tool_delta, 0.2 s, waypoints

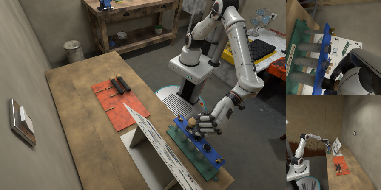R 246 618 378, -76 63 17, -21 1 -98, 17, tips 23 39 177, 24 90 178, 10 64 89, -15 61 79, -31 60 72. Base. Camera 782, 2 74 67, 100 -3 0

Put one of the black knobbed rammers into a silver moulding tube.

R500500500500500500506t499496500i499506500m500497510r500498505l500499505 B500500500
